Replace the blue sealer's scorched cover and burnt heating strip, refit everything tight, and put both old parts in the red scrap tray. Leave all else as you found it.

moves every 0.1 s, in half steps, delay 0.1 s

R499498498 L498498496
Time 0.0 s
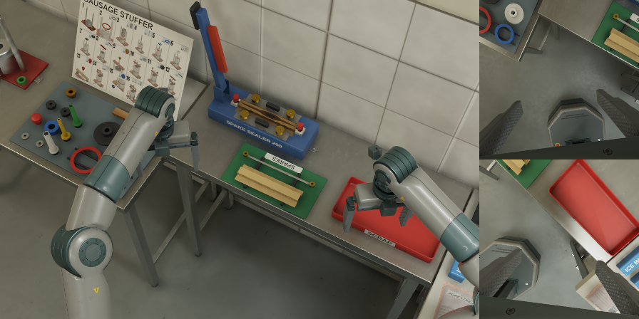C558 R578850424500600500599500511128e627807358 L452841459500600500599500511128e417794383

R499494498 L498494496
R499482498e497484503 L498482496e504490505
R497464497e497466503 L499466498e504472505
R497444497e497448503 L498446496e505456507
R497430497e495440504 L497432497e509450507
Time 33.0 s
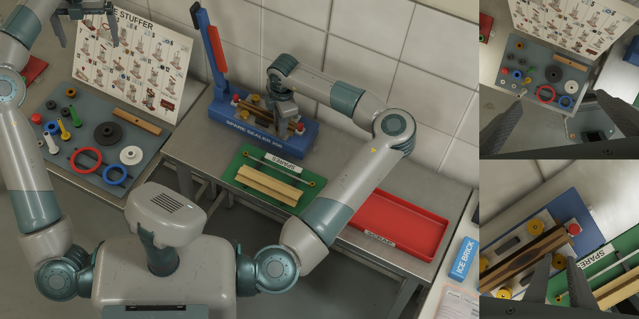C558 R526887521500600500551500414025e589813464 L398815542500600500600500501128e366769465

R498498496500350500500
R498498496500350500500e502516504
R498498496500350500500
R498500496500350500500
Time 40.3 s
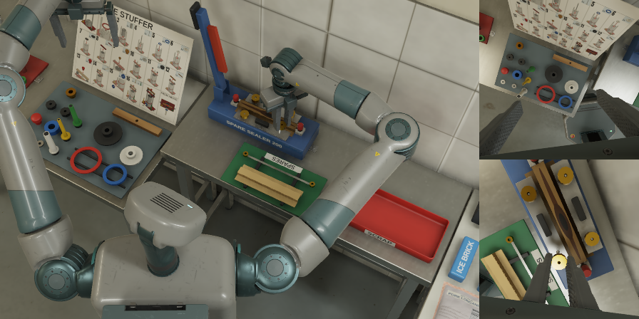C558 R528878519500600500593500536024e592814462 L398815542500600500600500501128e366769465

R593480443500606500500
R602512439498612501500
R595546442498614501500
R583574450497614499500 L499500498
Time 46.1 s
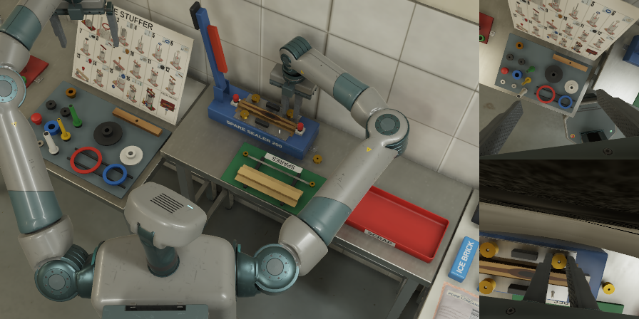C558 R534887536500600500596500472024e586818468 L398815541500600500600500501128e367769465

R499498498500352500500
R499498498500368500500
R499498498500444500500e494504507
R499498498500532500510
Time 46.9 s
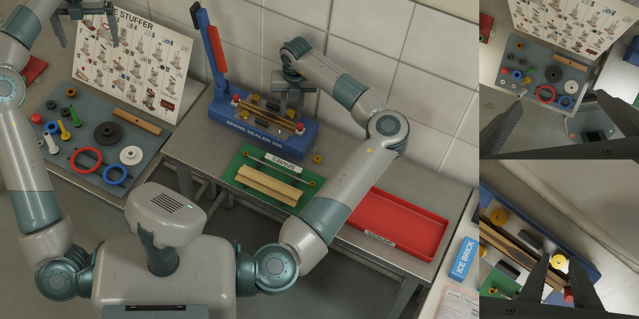C558 R534887536500600500598500479033e586819468 L398815542500600500600500501128e366769465

R497496497500646500500
R498496496500646500500
R499498498500646500500e493488503
R499498498500646500500
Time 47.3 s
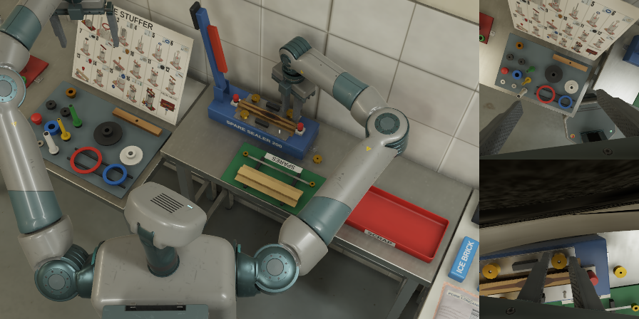C558 R534887536500600500552500415033e586816468 L398815541500600500600500501128e366769465

R499498498500646500500
R497496497500648500500
R499498498500648500500e494486501
R499498498500648500500
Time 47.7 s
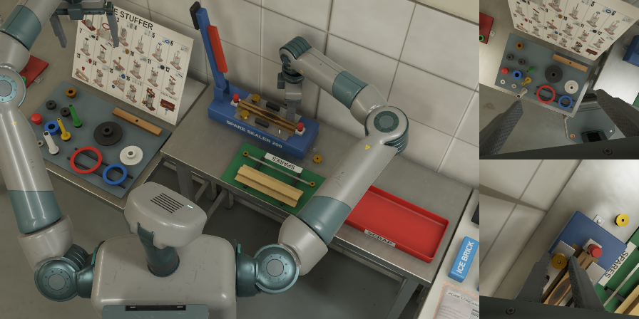C558 R534887536500600500473500404033e585814468 L398815541500600500600500501128e366769465

R499498498502646499500
R499496498502632499500
R498498496500556500500e494494502
R499496498500468500483
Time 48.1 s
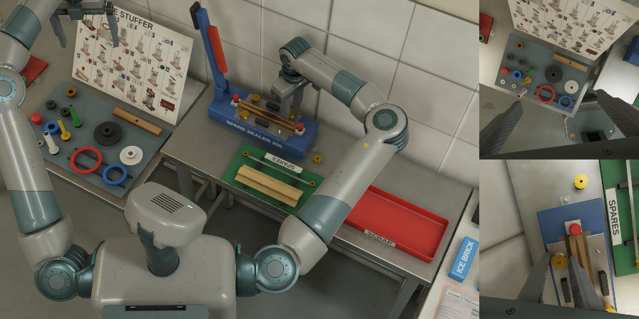C558 R534887536500600500417500444033e585812468 L398815541500600500600500501128e366769465

R499498498500398500500
R499498498500366500500
R499498498500356500500e502516504
R499498498500354500500
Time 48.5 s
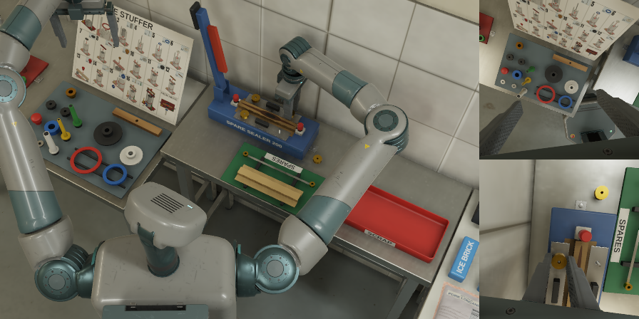C558 R534887536500600500465500406025e585814468 L398815542500600500600500501128e366769465

R499498498500352500500
R499498498500352500500
R499498498500354500500e498514505
R499498498500354500500
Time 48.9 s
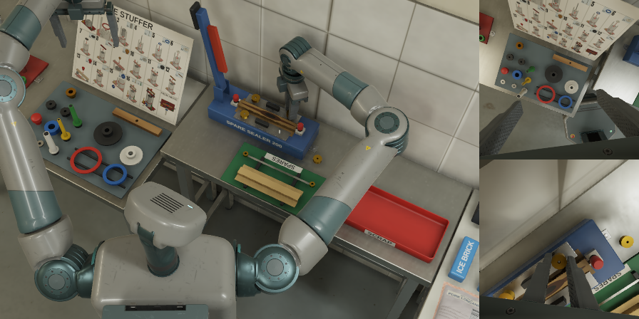C558 R534887536500600500545500411025e586816468 L398815542500600500600500501128e366769465

R499498498500354500500
R499498498500352500500
R499498498500352500500e498512505
R499498498500354500500
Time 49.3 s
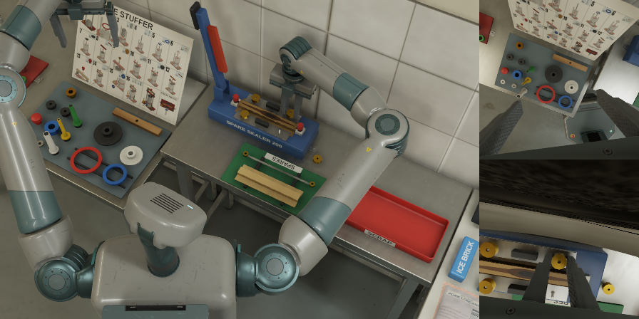C558 R534887536500600500596500472025e586819468 L398815541500600500600500501128e366769465

R499498498500354500500
R499498498500368500500
R499498498500444500500e497504503
R499498498500532500510
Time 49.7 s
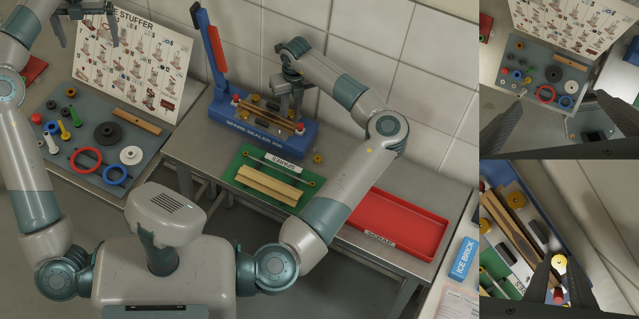C558 R534887536500600500591500541025e586820469 L398815541500600500600500501128e366769465

R499498498500602500507
R499498498500634500500
R499498498500644500500e493488503
R498498496500646500500
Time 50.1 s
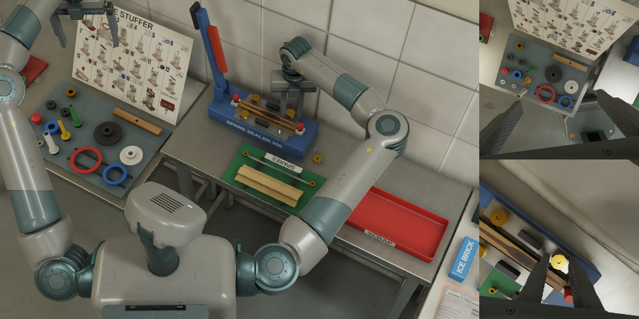C558 R534887536500600500598500479032e586819468 L398815542500600500600500501128e366769465

R497496497500646500500
R498496496500646500500
R499498498500646500500e494484501
R499498498500646500500
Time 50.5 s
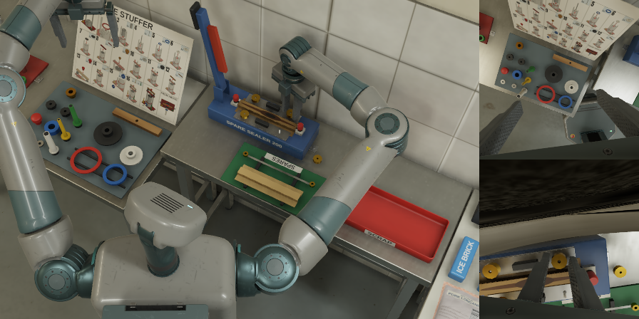C558 R534887536500600500552500415032e586817468 L398815541500600500600500501128e366769465

R499498498502646499500
R497496499502646499500
R499498498500648500500
R499498498501648502500e493486503
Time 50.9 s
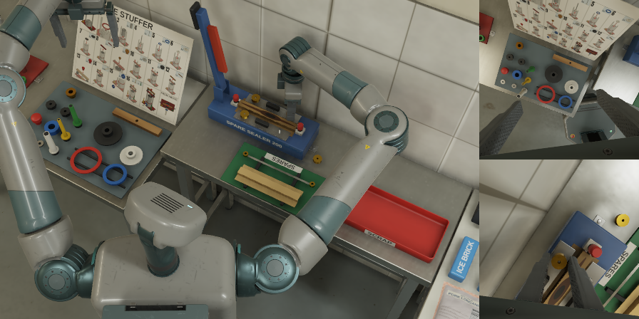C558 R534887536500600500473500404032e585814468 L398815541500600500600500501128e366769465

R499498498501648502500
R499496498500638500500
R498498496500600500500
R499496498500556500500
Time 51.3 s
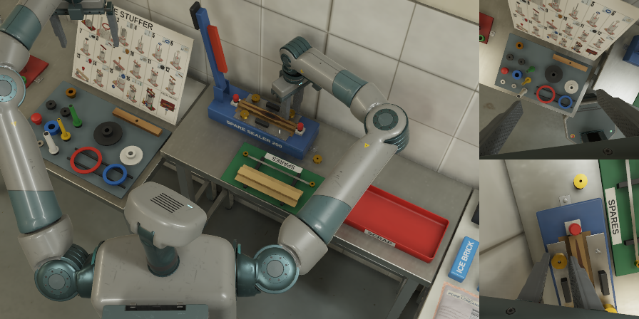C558 R534887536500600500414500449032e585812468 L398815541500600500600500501128e366769465

R499498498
hold
hold
hold
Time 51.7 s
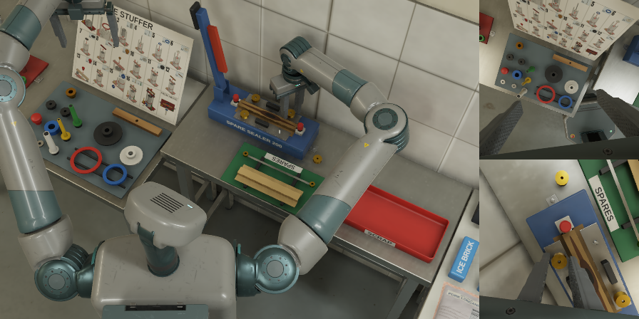C558 R534887536500600500410500457032e585812467 L398815542500600500600500501128e366769465

R499498498500456500483
R499498498502410499500e498510505
R499498498502372499500
R499498498502358499500
